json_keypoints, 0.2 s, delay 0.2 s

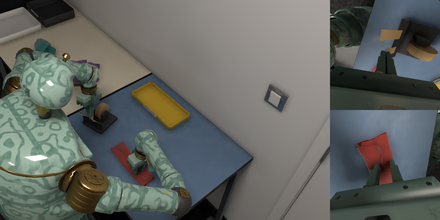R 369 -78 33, -14 8 -99, -99 0 14, 26. L 336 240 131, -16 -17 -97, 93 30 -21, 1. Base. Camera -96 -734 1282, 46 51 -73, 78 -63 5
{"right": {"points": [385.9, -87.6, 151.9, 392.1, -77.4, 30.3, 346.9, -77.6, 36.6]}, "left": {"points": [355.4, 259.4, 247.6, 346.0, 242.7, 128.7, 326.1, 236.4, 133.1]}, "base": [0.0, 0.0, 0.000]}

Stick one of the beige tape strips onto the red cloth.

{"right": {"points": [386.1, -87.8, 149.5, 391.7, -77.5, 27.9, 346.4, -77.7, 34.4]}, "left": {"points": [367.3, 254.8, 286.3, 357.5, 237.7, 167.4, 338.8, 231.9, 171.5]}, "base": [0.0, -0.2, 0.000]}
